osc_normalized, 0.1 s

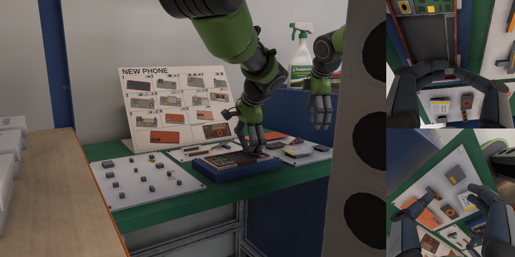R 297 -292 87, 0 0 -100, -87 50 0, 65, tips 0 -42 146, 12 40 147, -12 40 147. L 324 -51 25, 6 -1 -100, 99 -15 6, 11, tips 0 14 128, 12 -12 130, -12 -16 131. Base. Camera -282 428 271, 87 -44 -23, -46 -89 -2

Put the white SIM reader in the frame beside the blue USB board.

[0.000, 0.000, 0.000, 0.000, 0.000, 0.000, -0.04, 0.000, 0.000, 0.000, 0.000, 0.000, 0.000, 0.000, 0.000, 0.000, 0.000, 0.000, 0.000, 0.000, 0.000, 0.000, 0.73, 0.000, 0.010, 0.001, 0.000, -0.010, 0.000, 0.000, -0.013, 0.000, 0.000, 0.000, 0.000]
